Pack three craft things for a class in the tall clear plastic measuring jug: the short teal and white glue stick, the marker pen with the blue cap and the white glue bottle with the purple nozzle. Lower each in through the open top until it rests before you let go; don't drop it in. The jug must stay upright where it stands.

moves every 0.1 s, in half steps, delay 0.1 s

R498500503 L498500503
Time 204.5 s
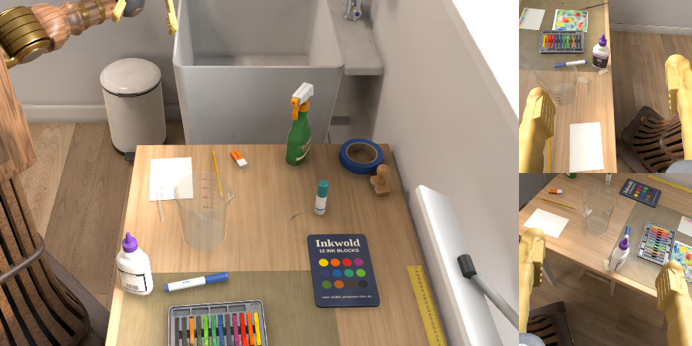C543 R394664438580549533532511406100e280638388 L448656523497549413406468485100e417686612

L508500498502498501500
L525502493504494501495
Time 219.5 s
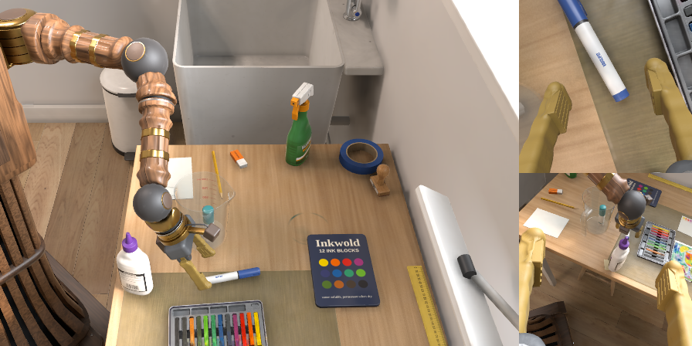C543 R394665438580549533532511406100e280638388 L482753445544590498497499400069e444668515

L495508507498536479500
L497516508497528476500
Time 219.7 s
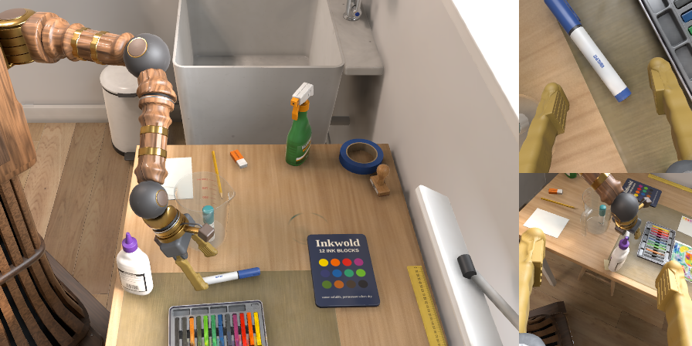C543 R394665438580549533532511406100e280638388 L482754445549587490482499402074e445666517

L498524506495520475500
L498528506495512482500
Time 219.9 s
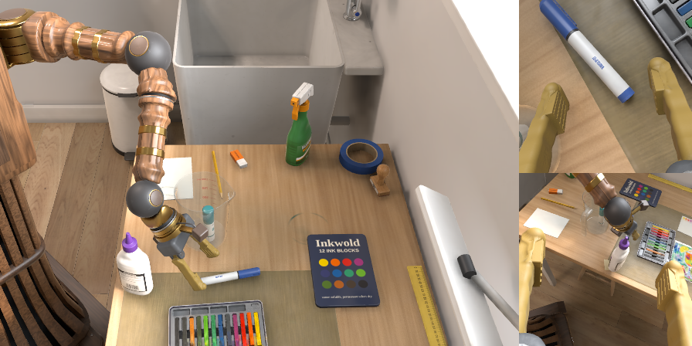C543 R394665438580549533532511406100e280638388 L482755445554583485474500404074e446666519

L498528506
L497516505498502496500
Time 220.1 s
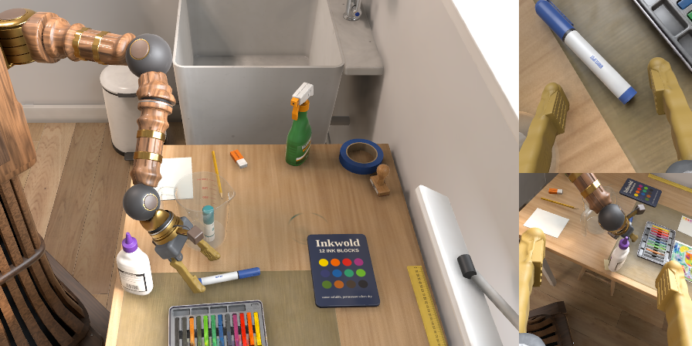C543 R394665438580549533532511406100e280638388 L482758446558580482470500405074e446668519

hold
hold
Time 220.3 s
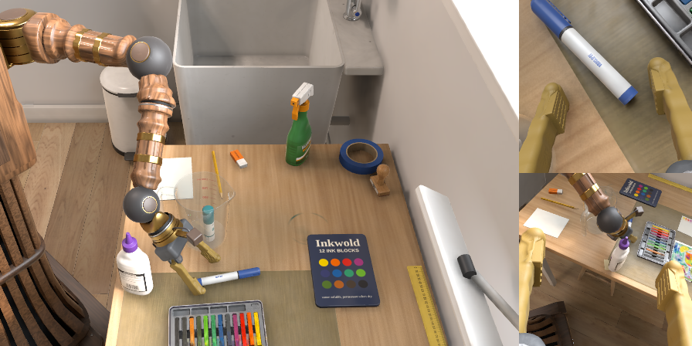C543 R394665438580549533532511406100e280638388 L482759446558579481470500405074e446669519

hold
L498500503
hold
L496498502500500500460
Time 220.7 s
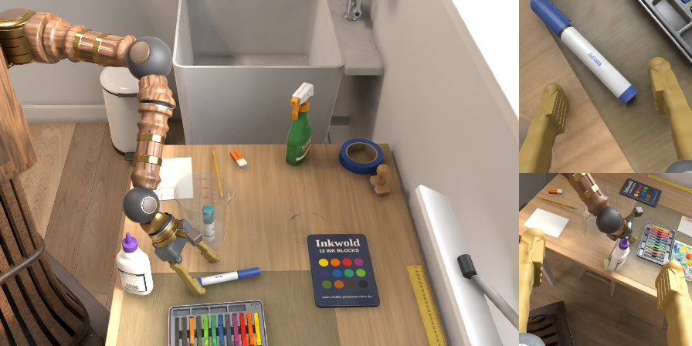C543 R394665438580549533532511406100e280638388 L482760446559579481470500405074e446669519

L496498502500500500460
L498498503500500500460
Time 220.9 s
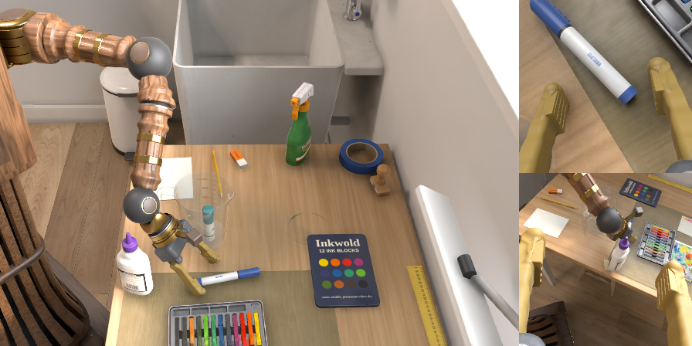C543 R394665438580549533532511406100e280638388 L482760446559579481470500405069e446669519

L498498503500500500460
L497498505501500498460
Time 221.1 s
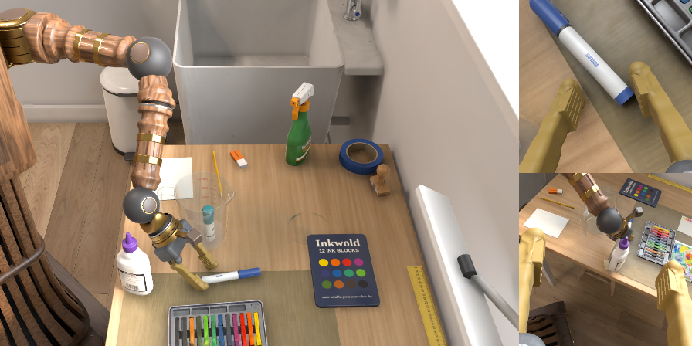C543 R394665438580549533532511406100e280638388 L482760446559579481470500405033e446669519

L497498505501500498477
hold
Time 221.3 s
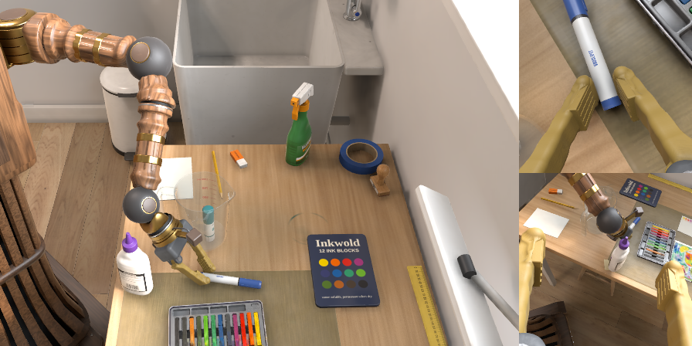C543 R394665438580549533532511406100e280638388 L482759446559579481470500405015e446669519

hold
L498488503
L498470503
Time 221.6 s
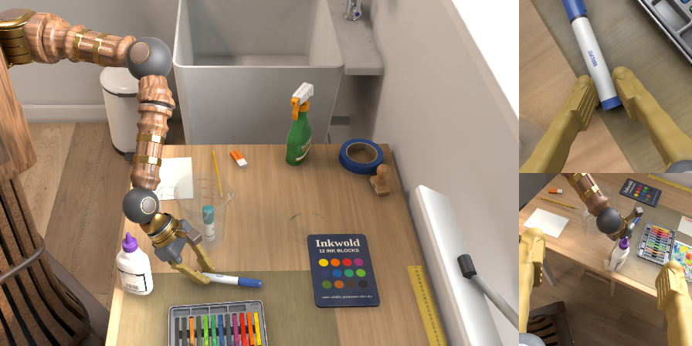C543 R394665438580549533532511406100e280638388 L482760446559579481470500405015e446669519

L500450500497496505500
L502438497493490514500
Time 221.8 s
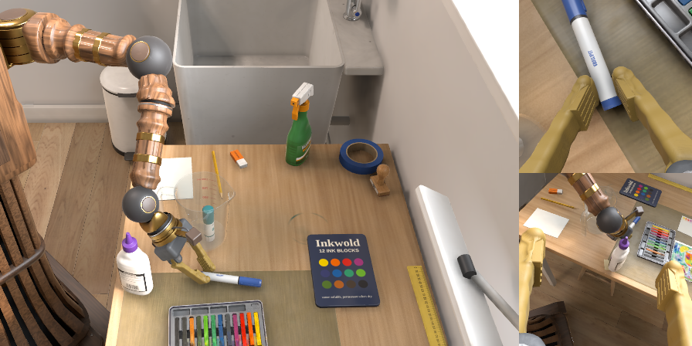C543 R394665438580549533532511406100e280638388 L482758446559579481470500405015e446668519

L507434493487484523500
L510430490483478527500
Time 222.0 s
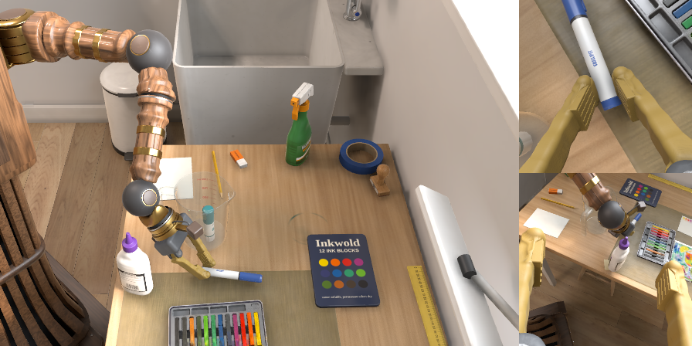C543 R394665438580549533532511406100e280638388 L482753445557580481472498404015e446665521

L511430488481476531500
L512428486480474532500
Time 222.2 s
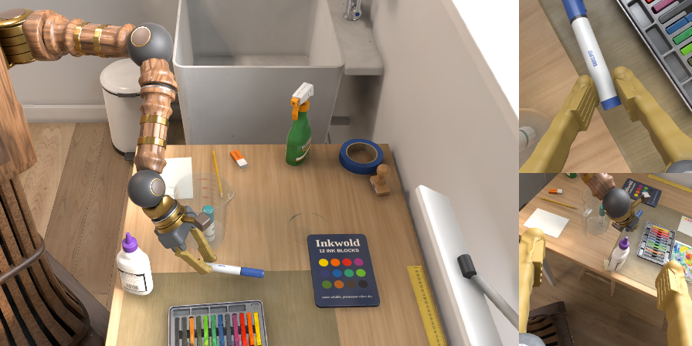C543 R394665438580549533532511406100e280638388 L483747444552583481478491403015e447663523

L512428486479474534500
L511428488479474534500
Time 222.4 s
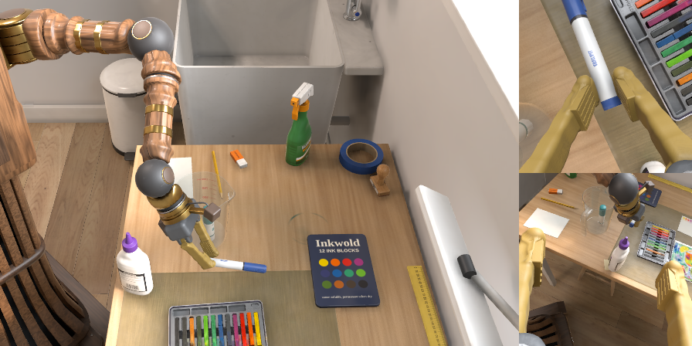C543 R394665438580549533532511406100e280638388 L484741443545587480487484402015e447661525

L510428490479476534500
L507428493479476534500
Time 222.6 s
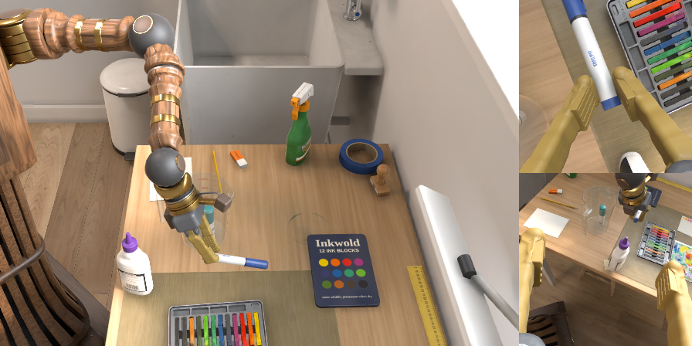C543 R394665438580549533532511406100e280638388 L486737442539589478494479403015e447660526

L506430499479474534500
L505430503479474534500
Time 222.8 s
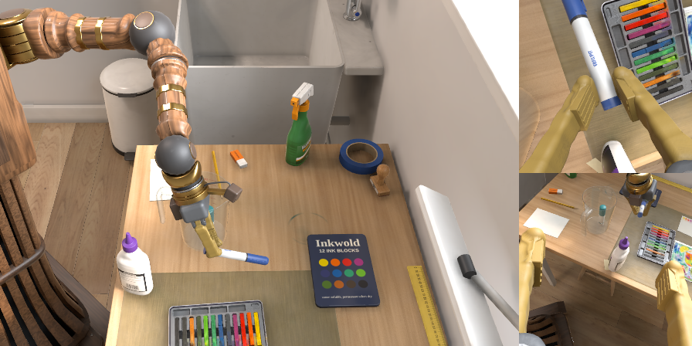C543 R394665438580549533532511406100e280638388 L487729440530592474506471404015e447659528

L503430509480474532500
L503430514480474532500
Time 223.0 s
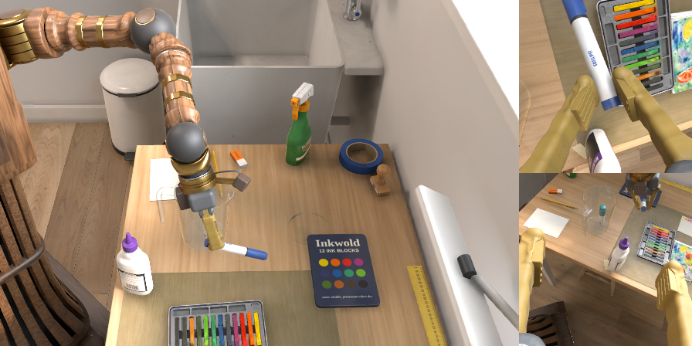C543 R394665438580549533532511406100e280638388 L487723440522593470517466407015e448659530

L499432519480474532500
L496432524479474534500
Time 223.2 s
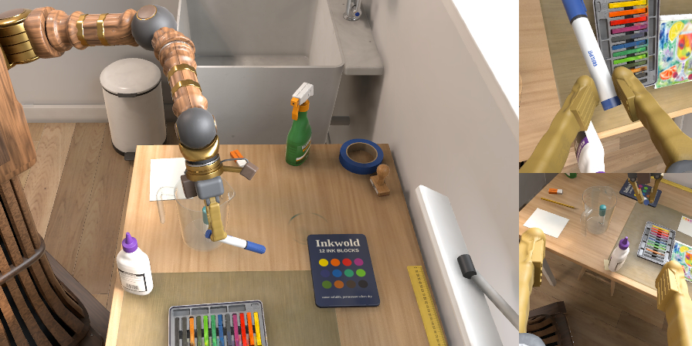C543 R394665438580549533532511406100e280638388 L488717441516593466528463411015e448658532

L495432528479474534500
L493432534479476534500
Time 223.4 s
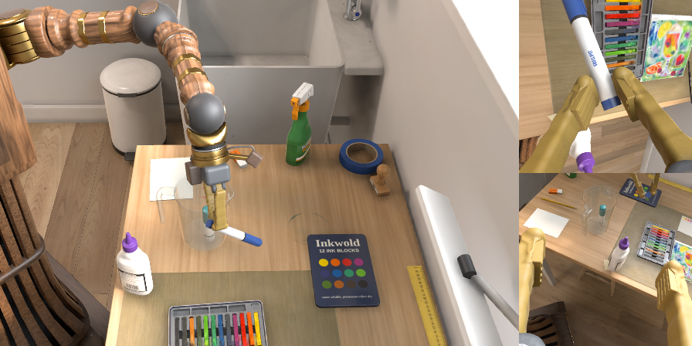C543 R394665438580549533532511406100e280638388 L488712442509592461538461416015e448657535

L493434539479476534500
L490438542479476534500
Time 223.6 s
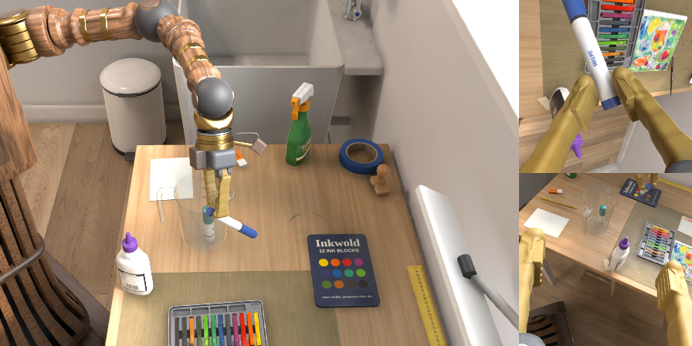C543 R394665438580549533532511406100e280638388 L488707444505590457546460421015e449657539

L488444543481474535500
L484450545481474535500
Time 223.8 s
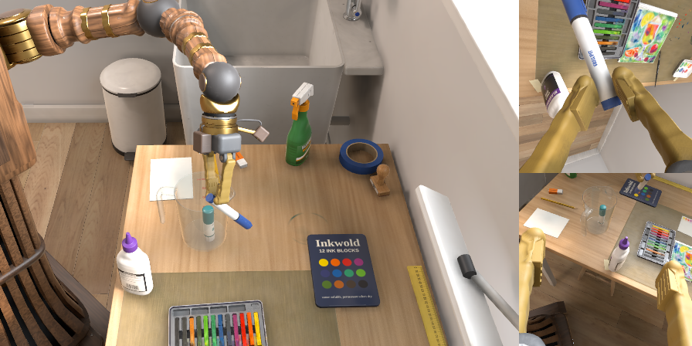C543 R394665438580549534532511406100e280638388 L488702447499588452556461427015e449657544

L481458545482474534500
L477464547480474532500
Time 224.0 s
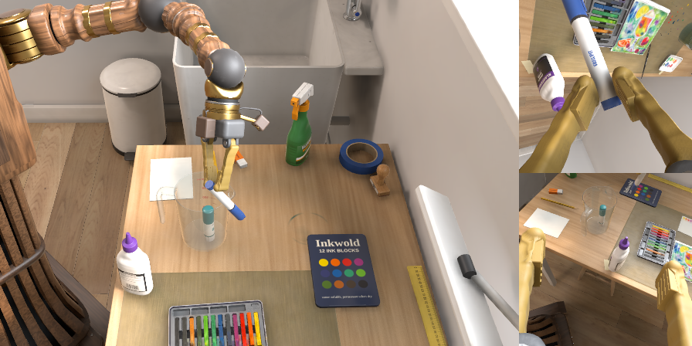C543 R394665438580549534532511406100e280638388 L487696451493583445567463436015e449657549

L471474548479476534500
L468482551479476534500
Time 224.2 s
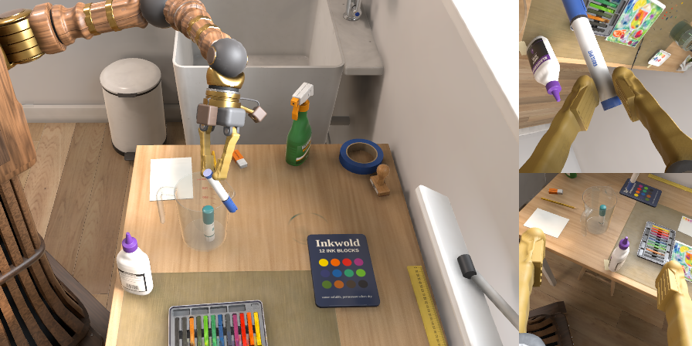C543 R394665438580549534532511406100e280638388 L486694454490580441574466442015e449658555

L465490551479476534500
L462496552480476532500
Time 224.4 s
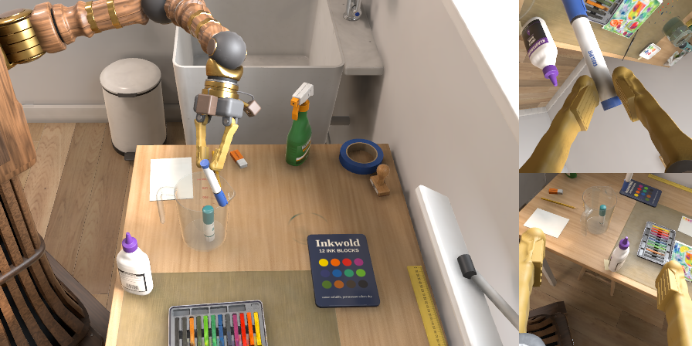C543 R394665438580549534532511406100e280638388 L483691459486574434583472451015e448660562

L464502548484478530500
L470506540487484523500
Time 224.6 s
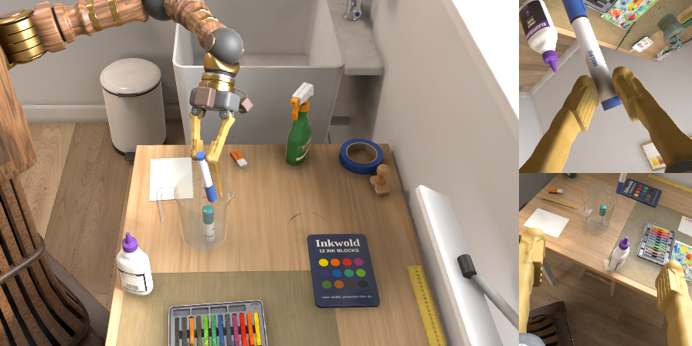C543 R394665438580549534532511406100e280638388 L480691463485568428589477460015e447662570

L477506526491490516500
hold
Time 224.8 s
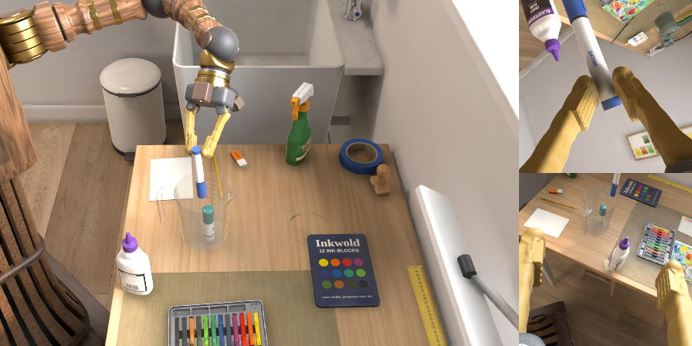C543 R394665438580549534532511406100e280638388 L478691466484564425592482465015e445665576

hold
hold
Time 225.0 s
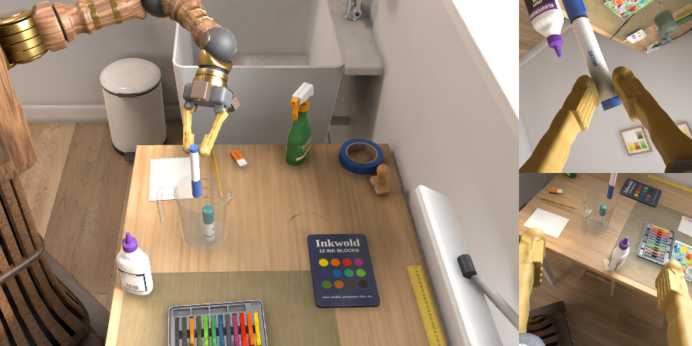C543 R394665438580549533532511406100e280638388 L476692468483561423594485468015e444666578

L498498503
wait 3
L495498504
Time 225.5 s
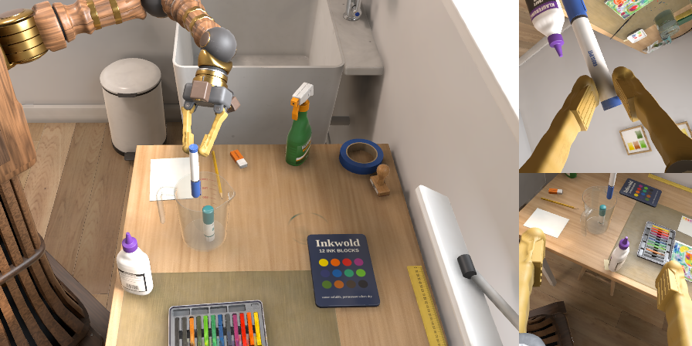C543 R394665438580549533532511406100e280638388 L476692468483561423594485468015e444666578

hold
hold
hold
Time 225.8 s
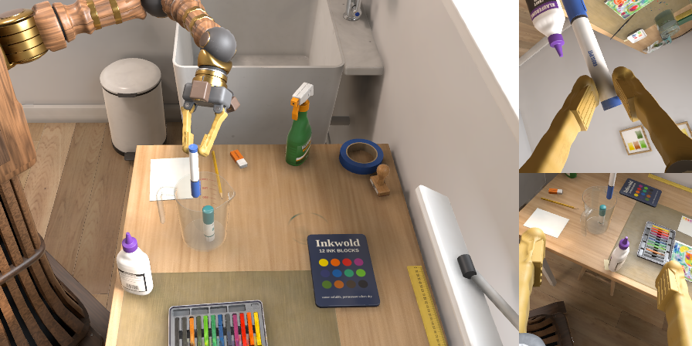C543 R394665438580549533532511406100e280638388 L476692469483561423594485468015e444666579

L498514503498502499500
L497534505498502496500
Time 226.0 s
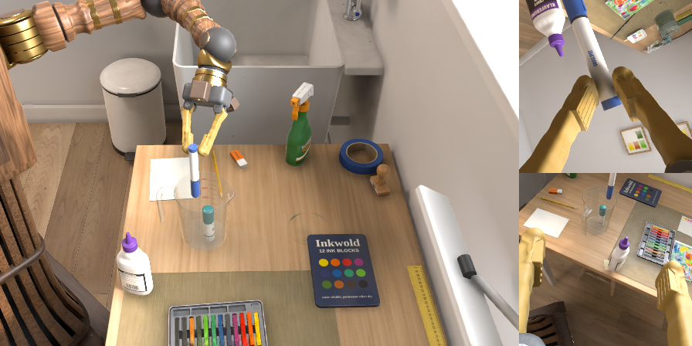C543 R394665438580549533532511406100e280638388 L476692469483561423594485468015e444666579

L497564505498502496500
L495584504
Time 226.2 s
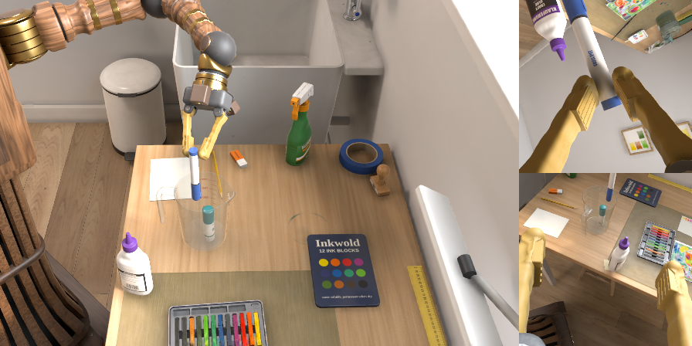C543 R394665438580549533532511406100e280638388 L476696469483561422593484467015e444667579

L496596502
L496602502
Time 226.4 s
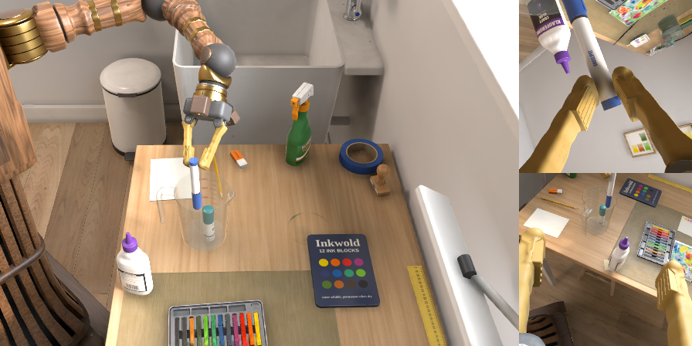C543 R394665438580549533532511406100e280638388 L476703469483561422593483467015e444669580

L498600503
L498594503
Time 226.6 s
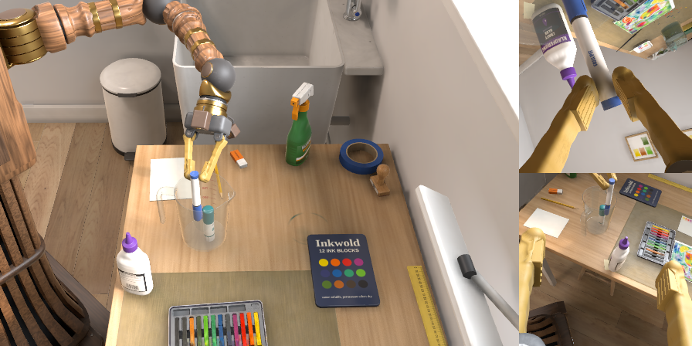C543 R394665438580549533532511406100e280638388 L476710469483561422593483467015e444671580

L498584503
L498574503
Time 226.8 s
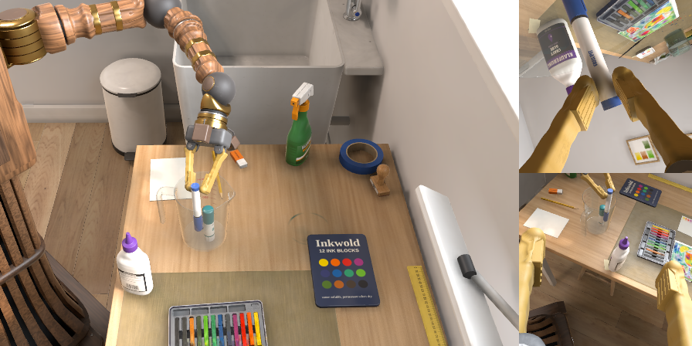C543 R394665438580549533532511406100e280638388 L476721469483561422593483467015e445674579

L496558502
L496540502
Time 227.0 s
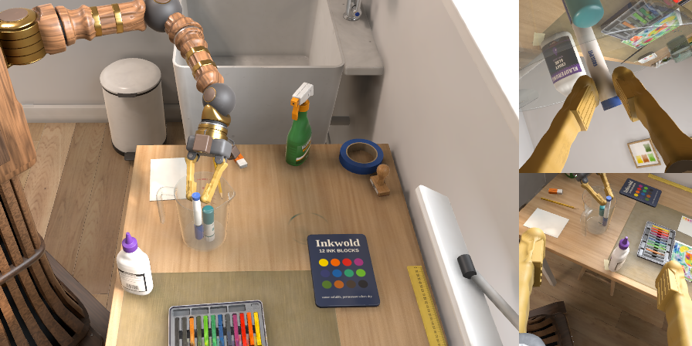C543 R394665438580549533532511406100e280638388 L476727469483561422593483467015e445676578

L496528502
L498520503
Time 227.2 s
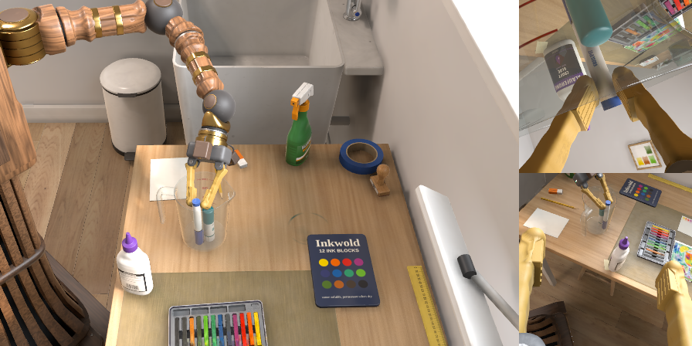C543 R394665438580549533532511406100e280638388 L476731469483561422593483467015e445677578

L498512503
hold
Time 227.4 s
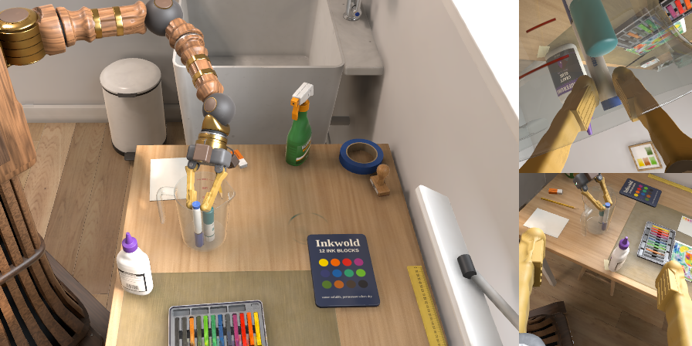C543 R394665438580549533532511406100e280638388 L476733469483561422593483467015e445678577

L496500502
hold
hold
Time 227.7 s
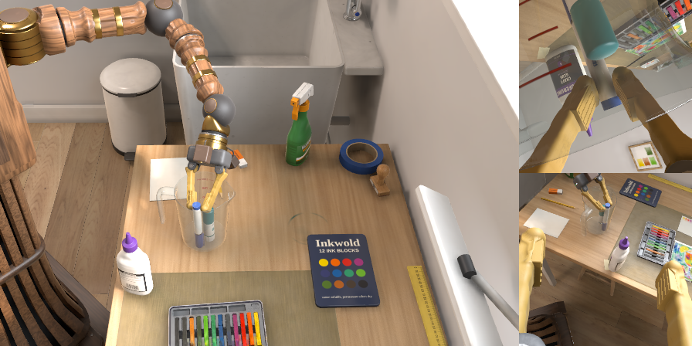C543 R394665438580549533532511406100e280638388 L476733469483561422593483467015e445678577

L496502502
L496504502
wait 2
L498504503500500500514
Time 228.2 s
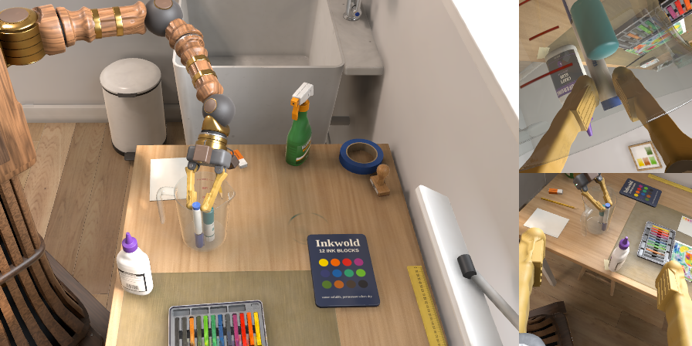C543 R394665438580549533532511406100e280638388 L476733469483560422593483467015e445678577

hold
hold
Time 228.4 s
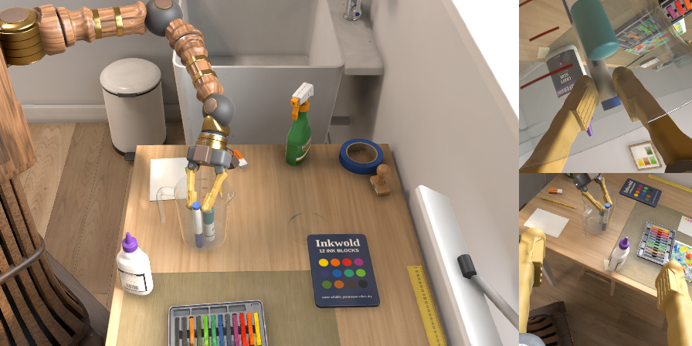C543 R394665438580549533532511406100e280638388 L476733469483560422593483467020e445678577

hold
hold
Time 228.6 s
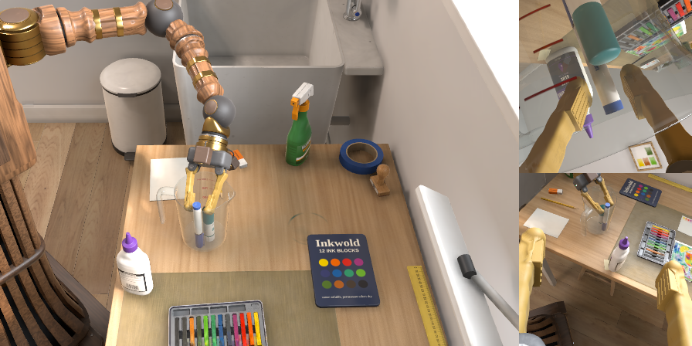C543 R394665438580549533532511406100e280638388 L476734469483560422593483467029e445678577

hold
hold
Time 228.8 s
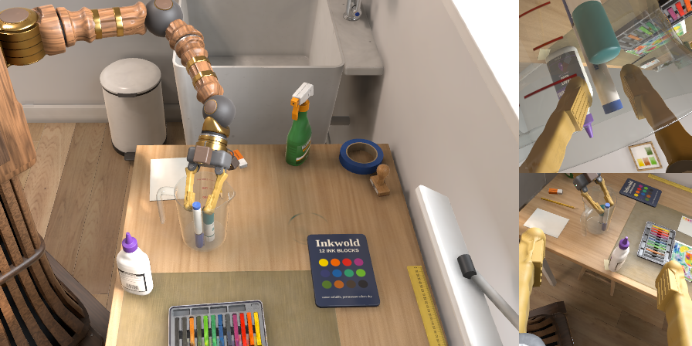C543 R394665438580549533532511406100e280638388 L476734469483560422593483467029e445678577

hold
L499480509
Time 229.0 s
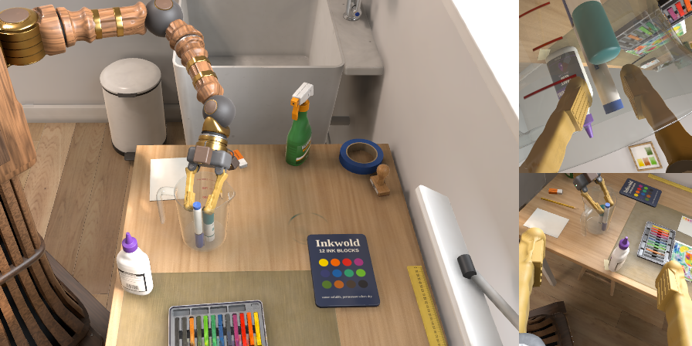C543 R394665438580549533532511406100e280638388 L476734469483560422593483467029e445678577

L500462517501500498500
L499434523501502498500
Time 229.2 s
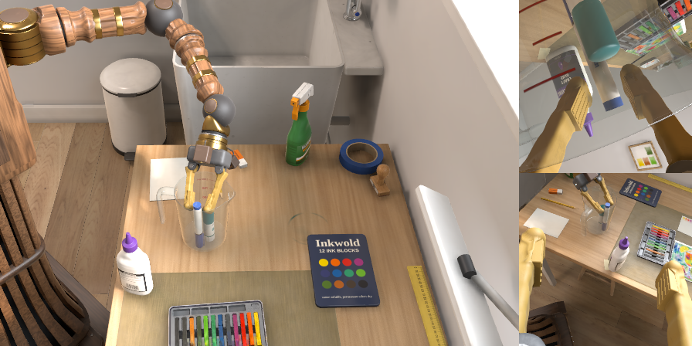C543 R394665438580549533532511406100e280638388 L476732469483560422593483467029e445678577

L493418524502504497503
L486428517502514489500
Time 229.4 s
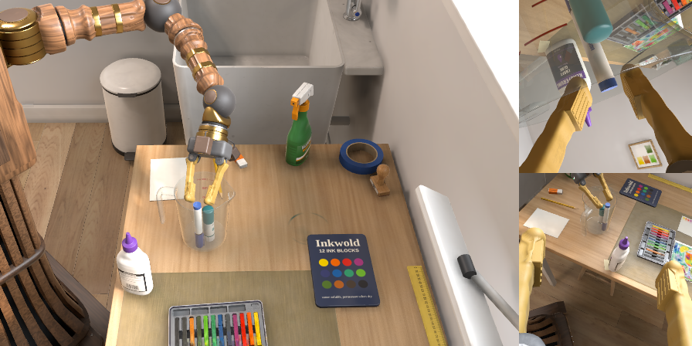C543 R394665438580549533532511406100e280638388 L476729471484561422593483467029e445677579

L480452508502526480500
L474474499504534473500e518500464
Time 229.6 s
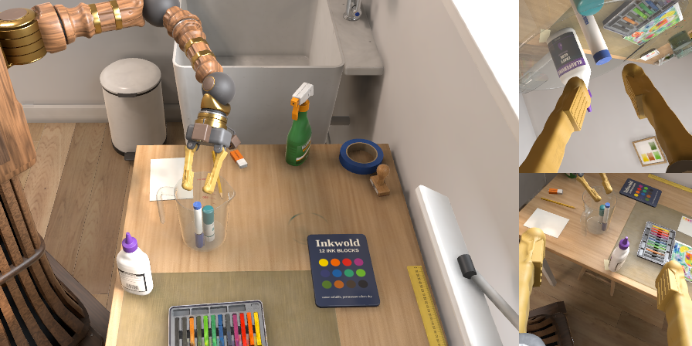C543 R394665438580549533532511406100e280638388 L475720473482562423591480463032e444674582

L470484494503538471504
L467488492503538471500
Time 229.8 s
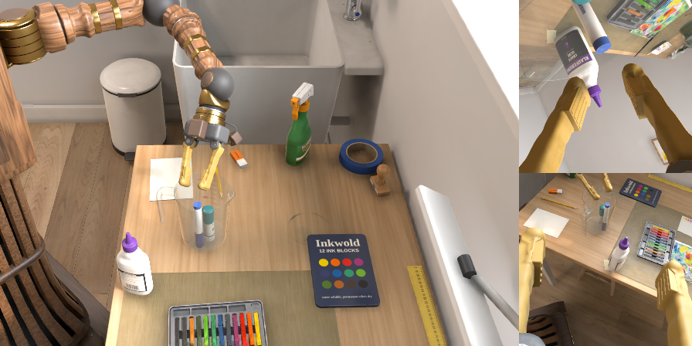C543 R394665438580549533532511406100e280638388 L473718472480564426584473453035e444674581

L467490492503538471500
L467488492503538471500
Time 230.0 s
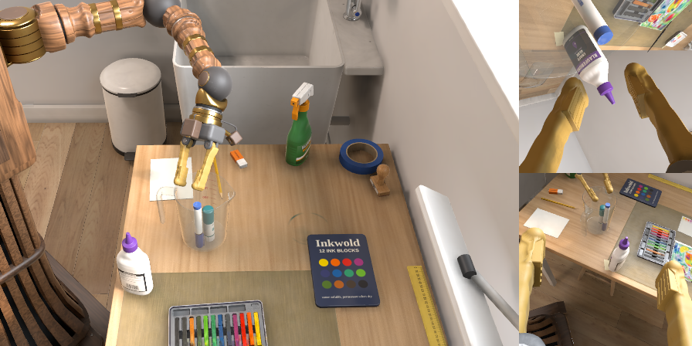C543 R394665438580549534532511406100e280637387 L470718472477567429575466444036e444674580

L467488492503538471504
L465490491503538471500
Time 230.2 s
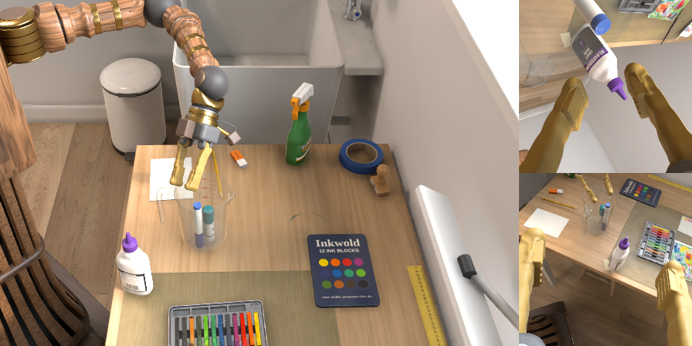C543 R394665438580549533532511406100e280637387 L468717471475570433565461435039e445673578

L466490489503536471500
L469492488505536472500
